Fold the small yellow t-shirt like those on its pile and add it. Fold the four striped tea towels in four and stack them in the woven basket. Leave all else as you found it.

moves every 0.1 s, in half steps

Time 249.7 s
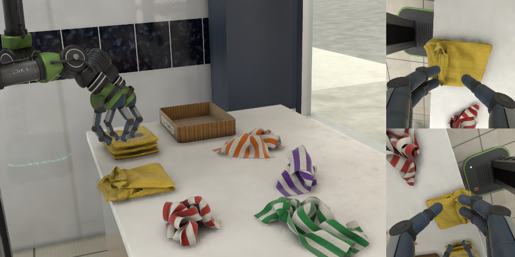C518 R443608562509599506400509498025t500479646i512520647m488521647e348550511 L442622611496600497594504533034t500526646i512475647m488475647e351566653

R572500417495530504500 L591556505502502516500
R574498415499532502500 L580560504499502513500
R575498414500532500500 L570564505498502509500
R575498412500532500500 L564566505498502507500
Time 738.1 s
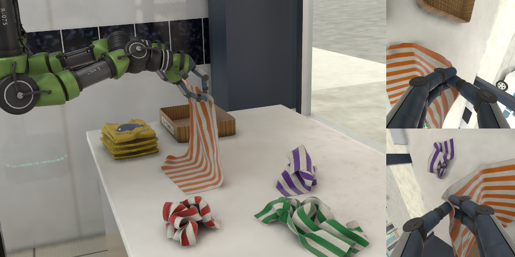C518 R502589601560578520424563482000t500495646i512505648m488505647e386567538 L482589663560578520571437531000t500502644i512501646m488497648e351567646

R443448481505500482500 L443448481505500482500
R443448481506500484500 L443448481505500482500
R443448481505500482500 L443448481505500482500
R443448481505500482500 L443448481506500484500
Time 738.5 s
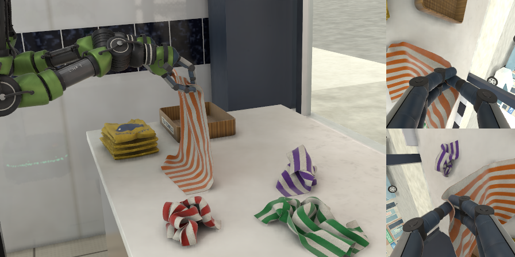C518 R494581598567571522430570484000t500495646i512505648m488505647e377566532 L473581660567571522565430529000t500502644i512501646m488497648e340566646

R443450481505500482500 L443450481506500484500
R443448481505500482500 L443450481506500484500
R443450481506500484500 L442450479505500482500
R440452480507500481500 L440452480505500482500
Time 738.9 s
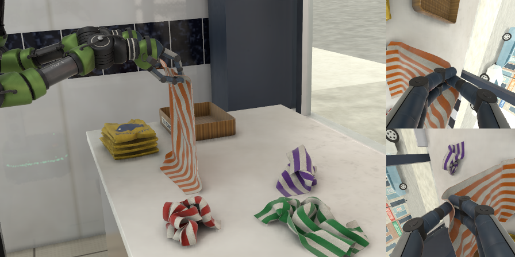C518 R485573595573564524437576486000t500495646i512505648m488505647e370564524 L464573657573564524559424527000t500502644i512501646m488497648e330563648

R438454480507500481500 L438454480507500481500
R436456479507500481500 L438456478507500481500
R436456479507500481500 L436456479507500479500
R436458479507500479500 L436458479507500479500
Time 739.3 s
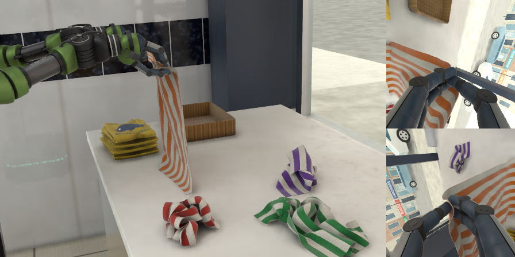C518 R476566592579556526445583489000t500495646i512505648m488505647e364560514 L455566654579556526551417524000t500502644i512501646m488497648e320560653

R438460478507500479500 L436458479507500479500
R436460479507500479500 L438460478507500479500
R436462479507500479500 L436462479507500479500
R434466479507500479500 L436468479507500479500
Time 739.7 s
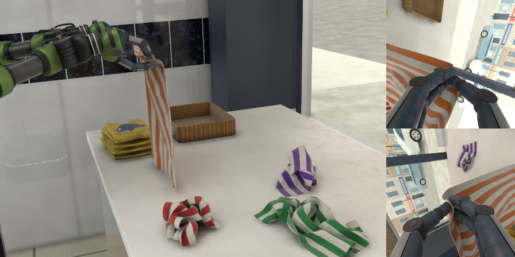C518 R466560589584546528454589492000t500495646i512505648m488505647e362554502 L445560651584546528542412521000t500502644i512501646m488496648e311555662

R436472479505500482500 L436472479507500481500
R454480484504500486500 L454480484504500486500
R473490491 L473488491
R491496496
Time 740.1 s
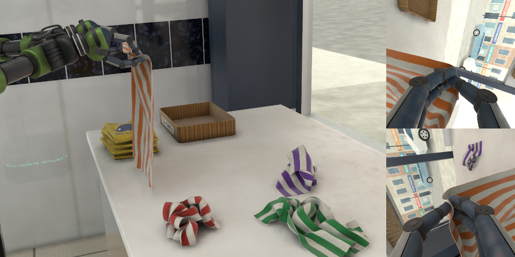C518 R459557586587539529460592494000t500495645i512505648m488505647e365550492 L438557649587539529535408519000t500502644i512501646m488496648e309550673

hold
hold
hold
hold
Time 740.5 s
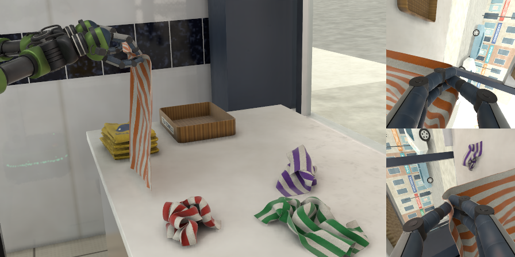C518 R459557586587539529461592494000t500495645i512505648m488505647e366550492 L438557649587539529535408519000t500502644i512501646m488496648e309550674

hold
R500500500
R502502499 L502502501
hold
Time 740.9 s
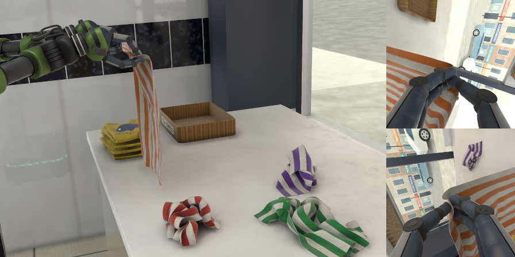C518 R459557586587539529461592494000t500495645i512505648m488505647e365550492 L438557649587539529535408519000t500502644i512501646m488496648e309550673

hold
hold
hold
hold
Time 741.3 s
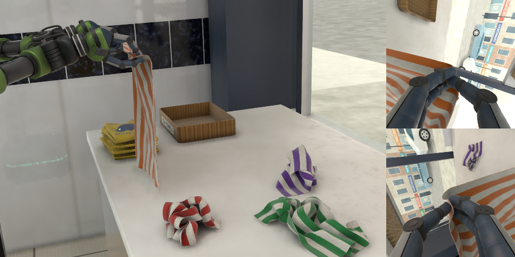C518 R459557586587539529461592494000t500495645i512505648m488505647e365550492 L438557649587539529535408519000t500502644i512501646m488496648e309550673

hold
hold
hold
hold
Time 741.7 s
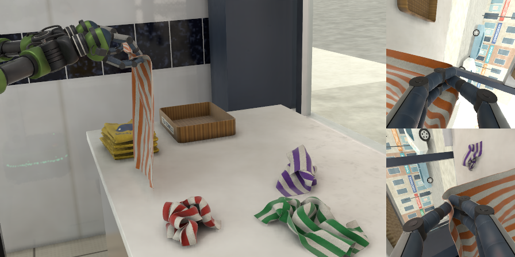C518 R459557586587539529461592494000t500495645i512505648m488505647e365550492 L438557649587539529535408519000t500502644i512501646m488496648e309550673

hold
hold
hold
hold
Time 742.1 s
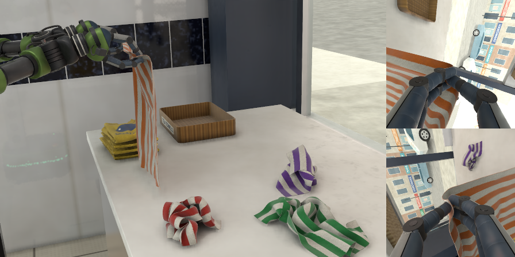C518 R459557586587539529461592494000t500495645i512505648m488505647e365550492 L438557649587539529535408519000t500502644i512501646m488496648e309550673

hold
hold
hold
hold
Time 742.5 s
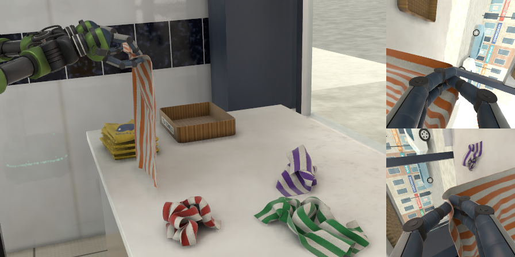C518 R459557586587539529461592494000t500495645i512505648m488505647e365550492 L438557649587539529535408519000t500502644i512501646m488496648e309550673

hold
hold
hold
hold
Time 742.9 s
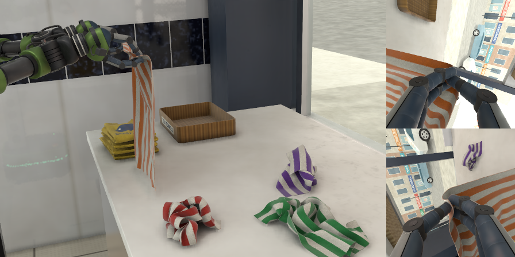C518 R459557586587539529461592494000t500495645i512505648m488505647e365550492 L438557649587539529535408519000t500502644i512501646m488496648e309550673

hold
hold
hold
hold
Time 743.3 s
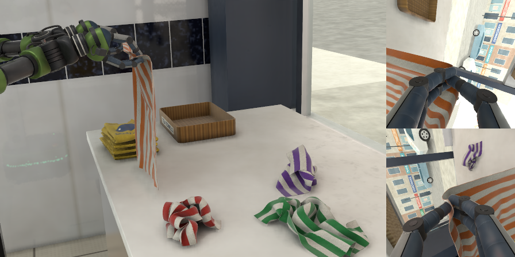C518 R459557586587539529461592494000t500495645i512505648m488505647e365550492 L438557649587539529535408519000t500502644i512501646m488496648e309550673

hold
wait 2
R519510507499500504500 L518510505499500504500
R539520514498498509500 L539520512498500509500
R557526519497500511500 L557526517497500511500
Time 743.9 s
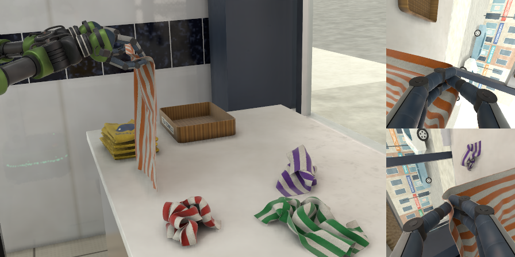C518 R462559587586542529458591494000t500495645i512505648m488505647e364551495 L441559650586542529537409520000t500502644i512501646m488496648e309551670

R564528521496500514500 L564528521496500514500
R567526523496500514500 L567526523496500514500
R569524522496498514500 L569524522496500514500
R571522522496498514500 L569522524495500512500
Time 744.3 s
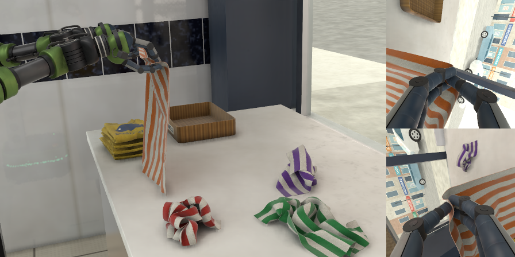C518 R472563591583549528452587491000t500495646i512505648m488505647e362556507 L452563653583549528544413522000t500502644i512501646m488496648e314556658

R571520522495498512500 L569522524495500512500
R569520524495500512500 L569520524495500512500
R569520524495500512500 L569522522496500514500
R567522523496500514500 L567524523496500514500
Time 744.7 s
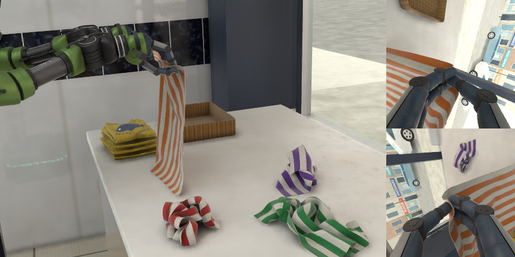C518 R483567594579555526446583489000t500495646i512505648m488505647e366561518 L462567657579555527550417524000t500502644i512501646m488496648e323561651

R566528521496500514500 L567528523496500514500
R564530521496500516500 L564530521494500514500
R562532522496500516500 L564530521494500514500
R562532522496500516500 L562532522494500516500
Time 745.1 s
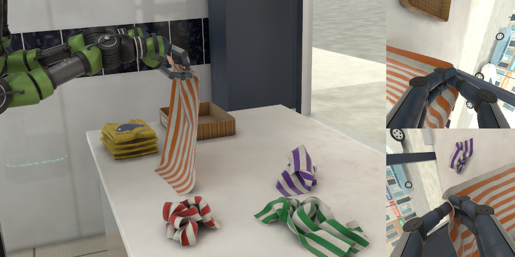C518 R494572598575562525439579487000t500495646i512505648m488505647e373565528 L473572660575562525556421526000t500502644i512501646m488496648e335565647

R562532522494500516500 L562532522496500516500
R560536520494500516500 L560536520496500516500
R557538519494500516500 L557538519496500516500
R553544518494500516500 L552544516494500516500
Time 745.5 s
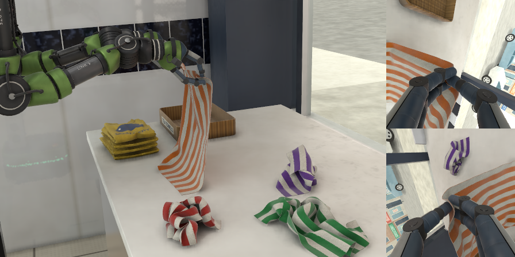C518 R503578601569569523433572485000t500495646i512505648m488505647e382567535 L483578663569568524562427528000t500502644i512501646m488496648e346566646

R551548517494500514500 L551548517494500516500
R548552515494500514500 L546552516494500516500
R546554516496500516500 L546552516494500516500
R546554516496500516500 L546554516494500516500
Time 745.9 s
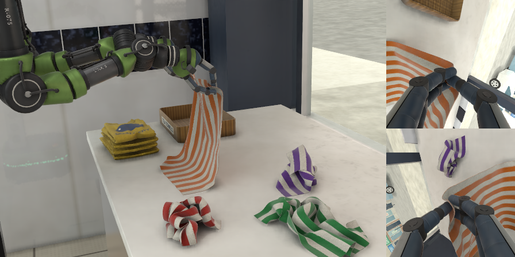C518 R511587604563575521427566483000t500495646i512505648m488505647e390567541 L490587666563575522569434530000t500502644i512501646m488496648e356567646

R546554516496500516500 L546554516494500516500
R546554514494500516500 L546556514494502516500
R544556515494500516500 L541556513494500516500
R539558514495500518500 L539558514494500516500
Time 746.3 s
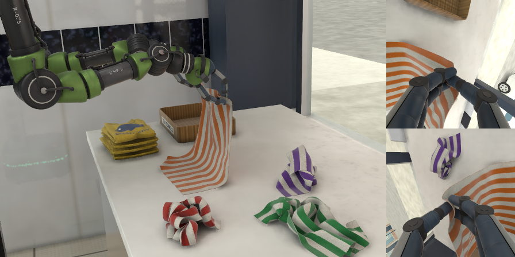C518 R518596606556581519422559481000t500495646i512505648m488504647e398566546 L497596668556581519574441532000t500502644i512501646m488496648e366566646

R537562512493500519500 L537560512494500516500
R535562513493500519500 L537562512495500518500
R537562512493500519500 L537562512495500518500
R537562512495500518500 L537562512493500519500
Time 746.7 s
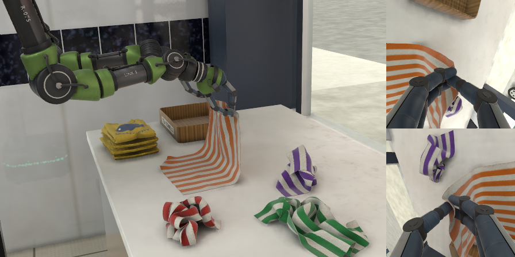C518 R524606608548586516416550479000t500495646i512505648m488504647e407565551 L503606670548586516579450534000t500502644i512501646m488496648e375565647

R534558511495500518500 L534558511492500517500
R525542507 L525542507495500512500
hold
R502508501 L502508501
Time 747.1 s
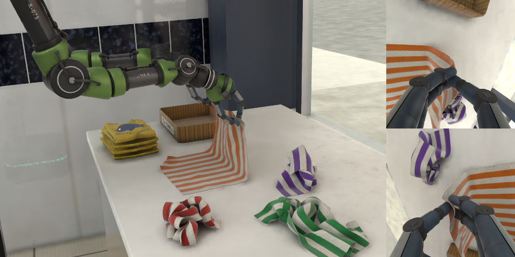C518 R528613609542590514413544478000t500495646i512505648m488504647e414562555 L508613672542590514582456535000t500502644i512501646m488497648e383563648

hold
hold
hold
hold
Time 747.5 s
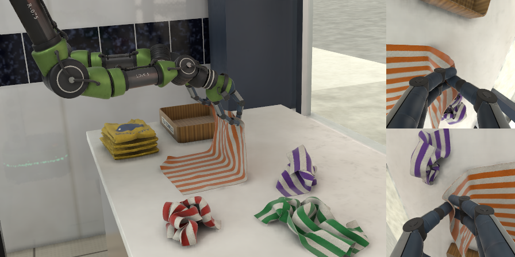C518 R528613609542590514413544478000t500495646i512505648m488504647e414562555 L507613672542590514582456535000t500502644i512501646m488497648e383563649

hold
hold
hold
hold
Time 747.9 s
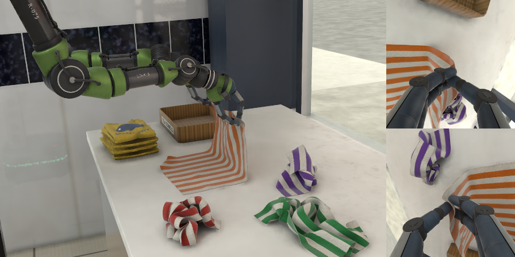C518 R528613610542590514413544478000t500495646i512505648m488504647e414562555 L507613672542590514582456535000t500502644i512501646m488497648e383563649

hold
R495496497 L495496497
R479482491 L479482491
R458466485501500498500 L461466486501502498500
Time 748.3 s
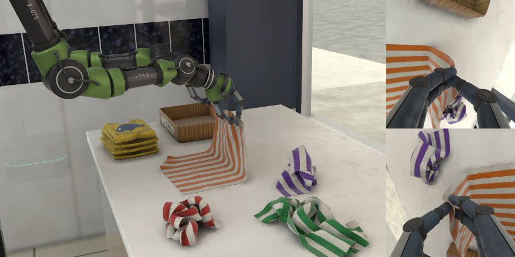C518 R527612609542590514413544478000t500495646i512505648m488504647e414563555 L506612671542590514582456535000t500502644i512501646m488497648e383563648

R443452481501500496500 L443452481
R433446477503500495500 L433446477503500495500
R431442476502500493500 L431444476501500496500
R431444476 L431444478501500496500
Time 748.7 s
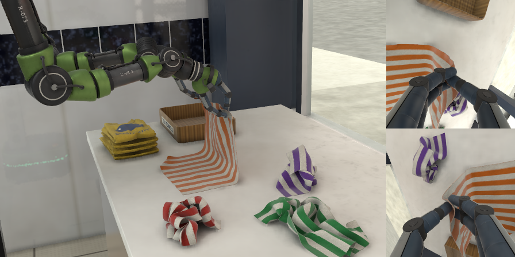C518 R517604606544588515414547479000t500495646i512505648m488504647e404565550 L496604668544588515581453534000t500502644i512501646m488497648e372565647

R433444475501500496500 L433444477501500496500
R435446477501500496500 L433446477
R433444477501500496500 L433446477503500495500
R433444477500500494500 L431444478
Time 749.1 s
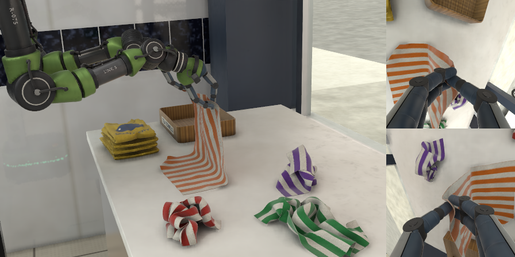C518 R507596602547587515415549479000t500495646i512505648m488504647e395567544 L487595665547587515580451534000t500502644i512501646m488497648e362567646

R431444476498500494500 L431444478505500496500
R431444476496500495500 L433442477506502498500
R431444478496500495500 L433444477508502498500
R433444477495500495500 L433444477508500498500
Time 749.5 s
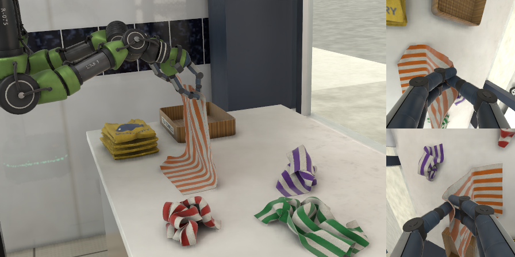C518 R497587599549586514417551478000t500495646i512505648m488504647e387567539 L476587661548586518580449532000t500502644i512501646m488497648e352567646

R433444477494500493500 L433444477508500498500
R433444477494498493500 L433444477508500500500
R433444477494500493500 L433444477508500500500
R431444478495500495500 L431444478508500500500
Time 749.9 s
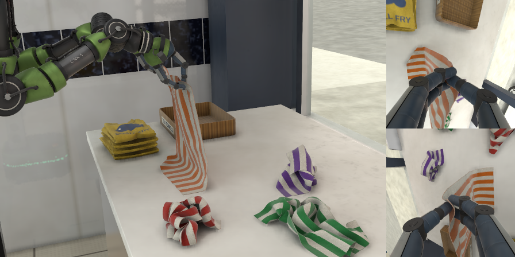C518 R487578595552584512419554476000t500495646i512505648m488504647e380566533 L466578658548585522579447530000t500502644i512501646m488496648e344566646

R429450476496502495500 L429450476508498498500
R426454475496504495500 L426454475
R424462474 L424460474503494497500
R422464474499506496500 L421464472503494497500
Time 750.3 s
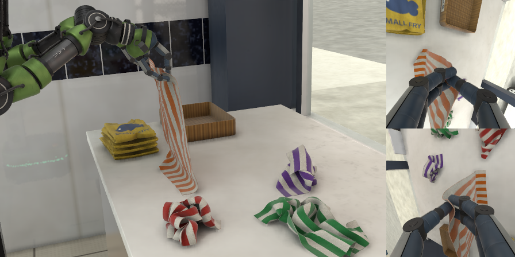C518 R476571591555583509420555477000t500495646i512505648m488505647e374565526 L455571654549583525578445530000t500502644i512501646m488496648e335565649

R420468473499508496500 L420468473503492497500
R422470474499508496500 L423470476504492499500
R443478481 L443478483
hold
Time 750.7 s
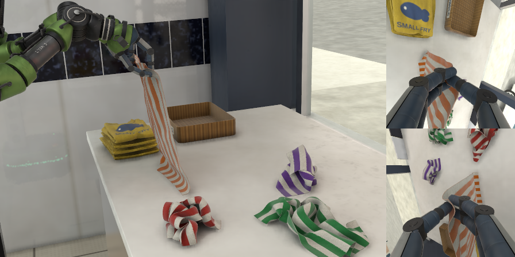C518 R465567588557582507420557479000t500495646i512505648m488504647e371562517 L444567651549582528576444531000t500502644i512501646m488496648e328562655

hold
L498498499500500500500
hold
hold
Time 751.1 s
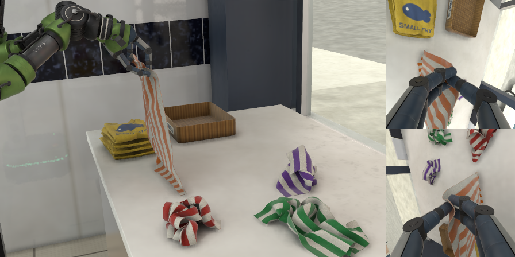C518 R464567588557582507420557479000t500495646i512505648m488504647e371562515 L444566651549582528576444532000t500502644i512501646m488496648e327562656

hold
L498500499 B497500500
B487500500
B473500500
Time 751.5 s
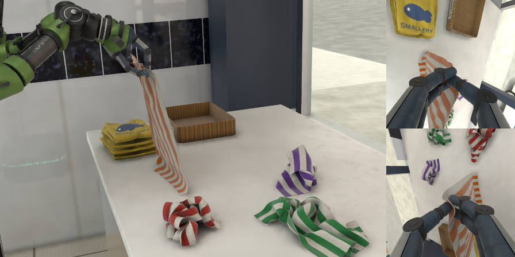C518 R462567587556583507420556479000t500495646i512505648m488504647e369562515 L442567650549583528577444532000t500502644i512501646m488496648e325562655

B459500500
B449500500
B441500500
B438500500
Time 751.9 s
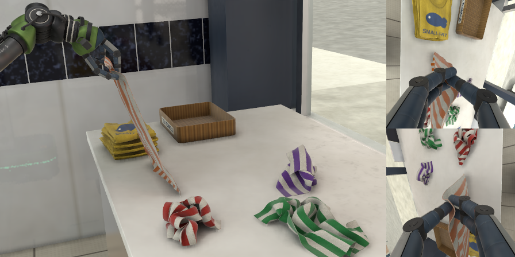C518 R439567580557582507420557479000t500495646i512505648m488504647e350561508 L419566643549582528576443531000t500502644i512501646m488496648e305562650

B440500500
B446500500
B455500500
B466500500
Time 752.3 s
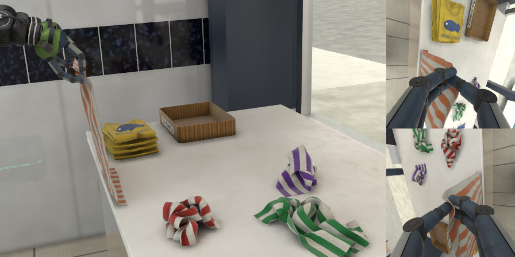C518 R419566573557582507420557480000t500495646i512505648m488505647e328562502 L398566636549582528576443531000t500502644i512501646m488496648e284562642

B479500500
hold
hold
hold
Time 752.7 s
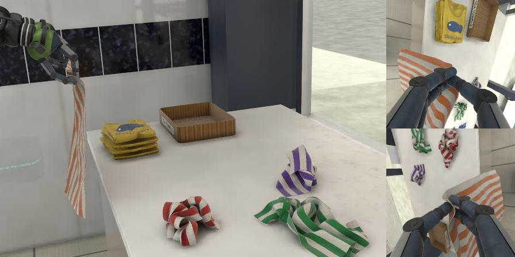C518 R416567572557582507420557479000t500495646i512505648m488505647e323562500 L396567635549582528576444531000t500502644i512501646m488496648e279562640

hold
hold
hold
hold
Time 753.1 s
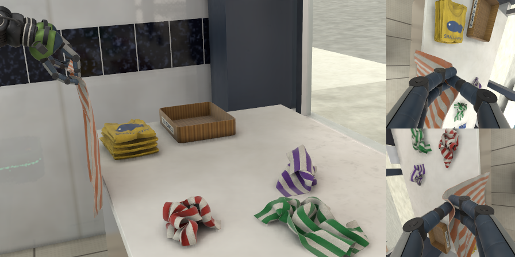C518 R416567572557582507420557479000t500495646i512505648m488505647e323562500 L396567635549582528576444531000t500502644i512501646m488496648e279562640

hold
hold
hold
hold
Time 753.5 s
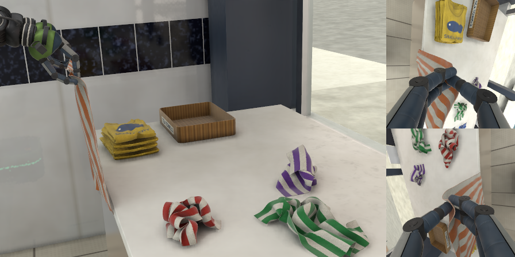C518 R416567572557582507420557479000t500495646i512505648m488505647e323562500 L396567635549582528576444531000t500502644i512501646m488496648e279562640

hold
hold
hold
hold
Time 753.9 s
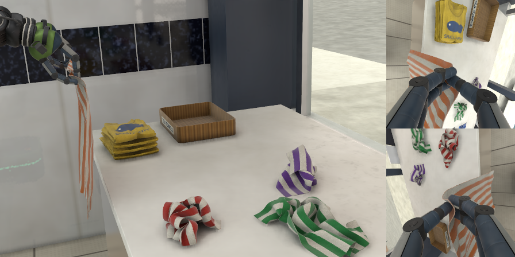C518 R416567572557582507420557479000t500495646i512505648m488505647e323562500 L396567635549582528576444531000t500502644i512501646m488496648e279562640

hold
hold
hold
hold
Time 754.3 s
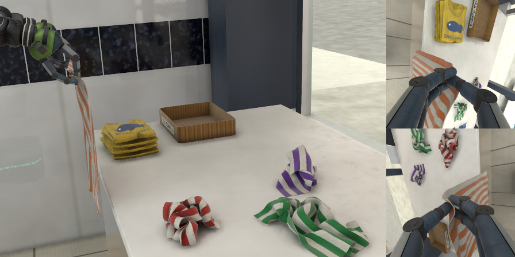C518 R416567572557582507420557479000t500495646i512505648m488505647e323562500 L396567635549582528576444531000t500502644i512501646m488496648e279562640

R500524500501500502500 L500526500498500501500
R504550499502500506500 L502552499495498504500
R506574500502502508500 L504574499493498504500
R506582500505502509500 L504582501493498504500
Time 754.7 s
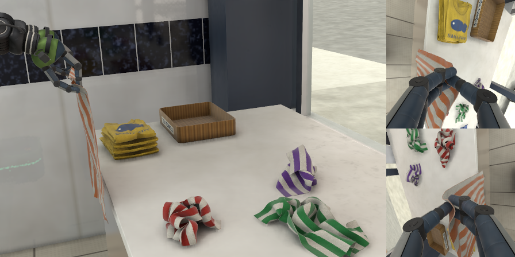C518 R417574572554584507419555480000t500495646i512505648m488504647e322561500 L396574635548584527577446533000t500502644i512501646m488496648e278562640

R506586500505502509500 L504584501491498505500
R509582502505500509500 L509584502491498505500
R527568507503500512500 L524568506490500507500
R546548514504500513500 L546550514490500507500
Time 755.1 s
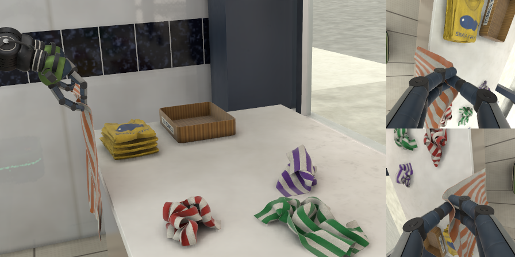C518 R419587573550586509416550482000t500495646i512505648m488504647e320561500 L398586635545586523578450536000t500502644i512501646m488496648e277561639

R566532521506502515500 L564530521488500508500
R573520523506500515500 L572520525486498508500
R557512517 L555512520
R534504509502500506500
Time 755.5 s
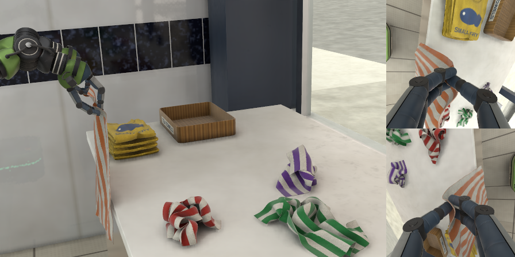C518 R430590576543589511412545483000t500495646i512505648m488504647e325564511 L408590639541590518580455540000t500502644i512501646m488497648e287564633

L512500505
hold
hold
hold
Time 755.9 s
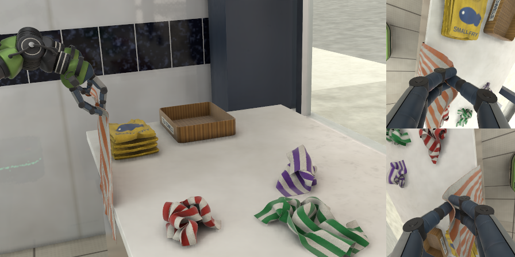C518 R430590576543590511412544483000t500495646i512505648m488504647e326565512 L409590639541590517580456540000t500502644i512501646m488497648e288565633

R498500501
B503500500
B512500500
B524500500
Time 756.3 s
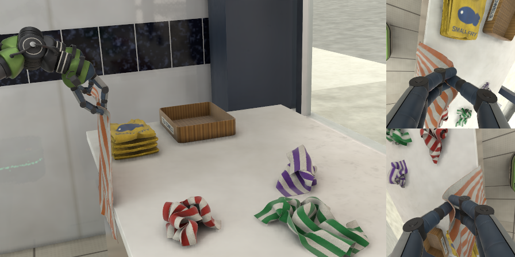C518 R432590577543589511412545483000t500495646i512505648m488504647e328565513 L411590640541589517580455540000t500502644i512501646m488497648e290565633

B536500500
B545500499
B553500499
B557500500
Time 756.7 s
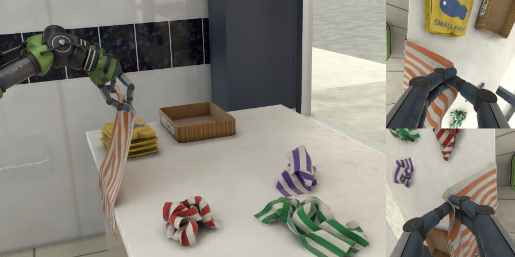C518 R452590583543590511412544484000t500495646i512505648m488504647e345565518 L431590646541590517580456540000t500502644i512501646m488497648e307565639

B557500500
B553500499
B548500499
B540500500
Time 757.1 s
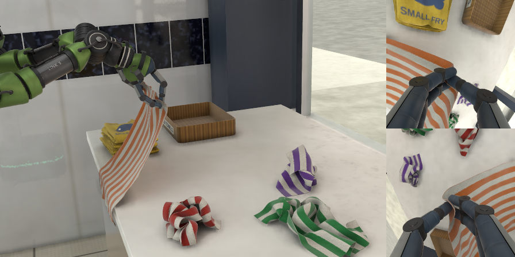C518 R473590590543590511412544484000t500495646i512505648m488504647e366565525 L452590652541590517580456540000t500502644i512501646m488497648e328565646

B529500500
L493498498 B516500500
hold
hold
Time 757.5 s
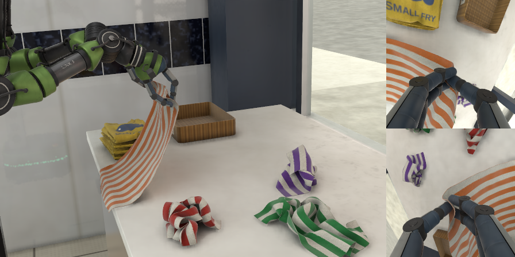C518 R478590592543590511412544484000t500495646i512505648m488504647e374565527 L458590654541590517580456540000t500502644i512501646m488497648e336565648

hold
hold
hold
hold
